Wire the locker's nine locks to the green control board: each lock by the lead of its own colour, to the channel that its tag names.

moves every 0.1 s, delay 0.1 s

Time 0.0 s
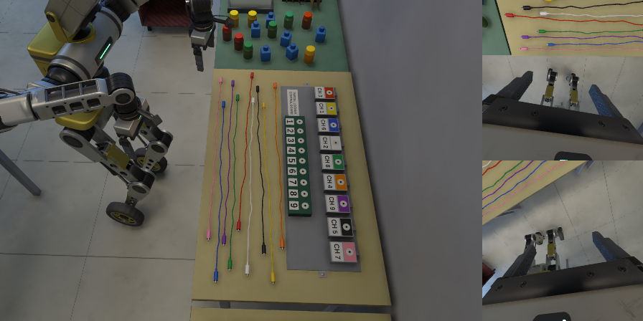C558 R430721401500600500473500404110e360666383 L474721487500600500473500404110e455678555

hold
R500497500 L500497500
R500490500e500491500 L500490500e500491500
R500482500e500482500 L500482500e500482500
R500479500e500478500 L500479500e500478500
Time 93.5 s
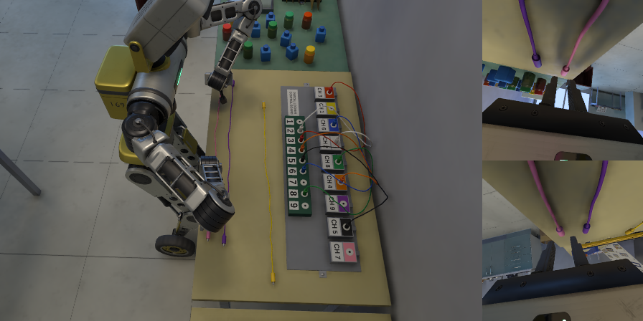C558 R475792359497567426600500495030e484714341 L483792534502567574400500503021e512713544

R499512496 L500512504e496508505
R500510498 L500510502e496508504
R500507500 L500507500e497507503
R500504500 L500504500e498504502
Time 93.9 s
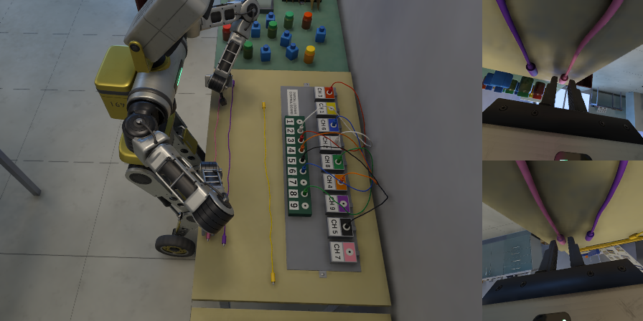C558 R474797357497567426600500495021e484716341 L483797536502567574400500503021e509717546

hold
hold
hold
R500500500500500500479 L500500500500500500479
hold
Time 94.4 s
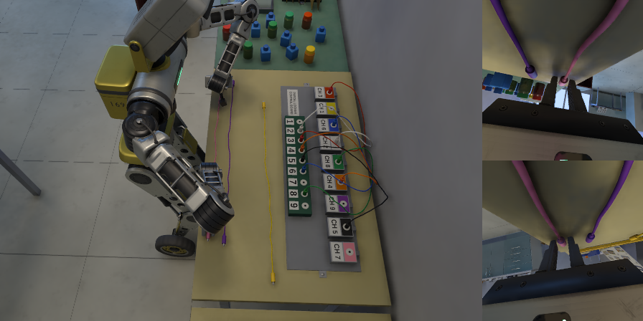C558 R474798357497567426600500495021e484717342 L483798536503567574400500503021e509719546

hold
hold
hold
hold
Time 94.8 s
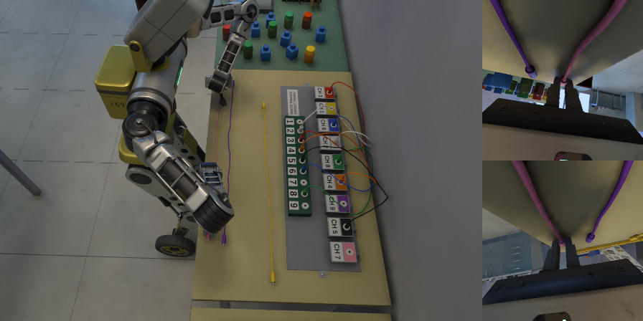C558 R474798357497567426600500495012e484717342 L483798536503567574400500503011e509719546

hold
R504495501501500500500e496497496 L510496496499500500500e497497507
R511490502503500500500e491493490 L522490493497499500500e493490513
R522482502505501500500e489483487 L534482490495499500500e494478514
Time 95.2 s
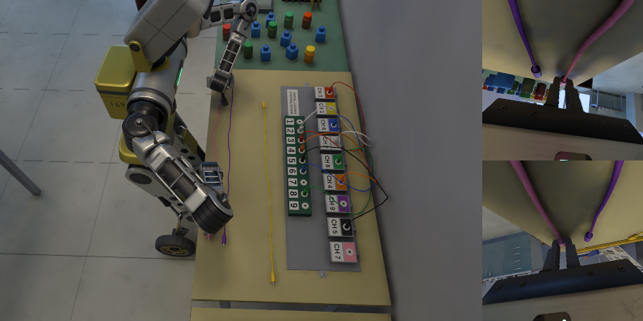C558 R476797357497568427600500495012e483716341 L486797535502568573400500503012e508718547

R531476501507502500500 L542476488493498500500
R533471500509503500500 L542471488491497500500
R530466498510504499500 L539466489490496500500
R525460495512506499500 L532460489488495499500
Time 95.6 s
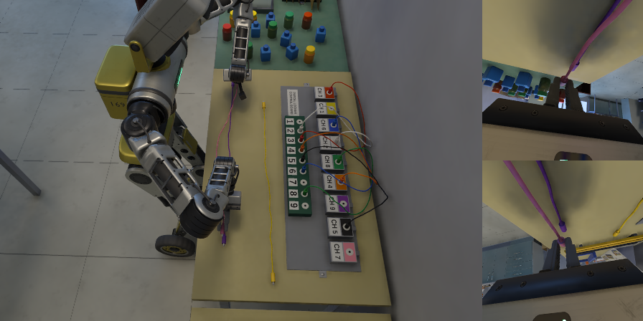C558 R488785357494576435600500491012e478706335 L503786529499576565400500499012e505707554

R519456493514507498500 L524456488486493499500
R511455494514509498500 L515455485485491498500
R504456496514511498500 L509456482486489498500e483481511
R501458499514512497500 L505459479486488497500e487479505
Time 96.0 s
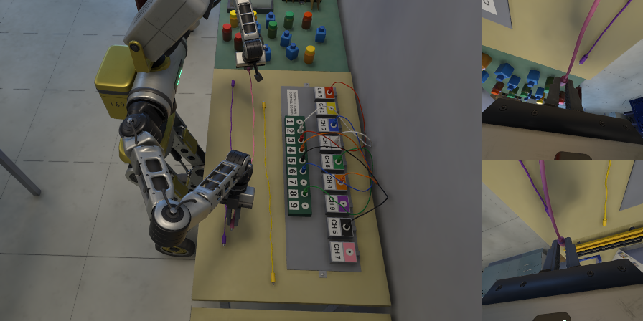C558 R495769355491587451598500481012e461696326 L512769524495587549401500489012e496696562

R502461500513513496500 L501462476487487497500
R515465498512513496500 L498465474487487497500
R531468495512514496500 L498468473487486496500
R540471492512514495500e508487504 L500471471488486495500
